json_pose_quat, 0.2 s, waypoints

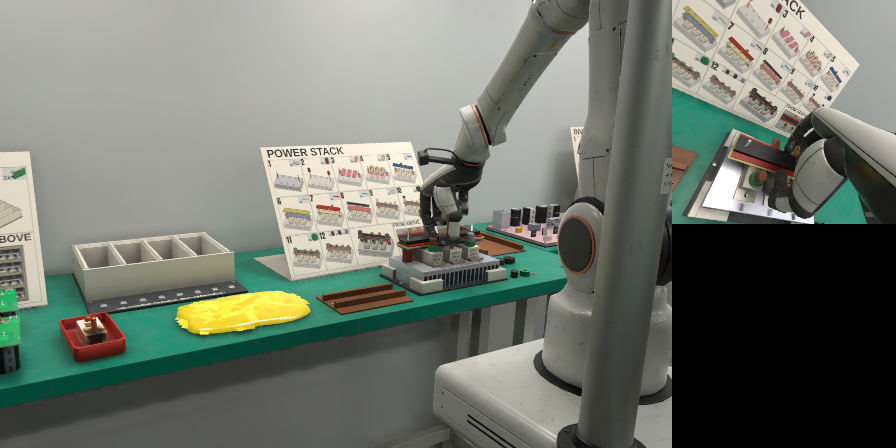R 572 -138 76, -1 -5 -100, 97 -24 0, 20, tips 24 38 154, 24 96 157, 9 62 96, -14 59 85, -30 57 77. Base. Camera -399 670 398, 85 -48 -22, -49 -87 2
{"arm": {"position": [0.572, -0.138, 0.076], "rotation": [0.015, 0.786, 0.618, -0.021], "gripper": 0.020, "thumb": [0.024, 0.038, 0.154], "index": [0.024, 0.096, 0.157], "middle": [0.009, 0.062, 0.096], "ring": [-0.014, 0.059, 0.085], "little": [-0.030, 0.057, 0.077]}, "base": [0.000, 0.000, 0.000]}

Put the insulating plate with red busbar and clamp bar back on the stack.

{"arm": {"rotation": [0.016, 0.786, 0.617, -0.021], "gripper": 0.006, "thumb": [0.024, 0.041, 0.153], "index": [0.024, 0.093, 0.156], "middle": [0.009, 0.062, 0.097], "little": [-0.030, 0.057, 0.078]}}
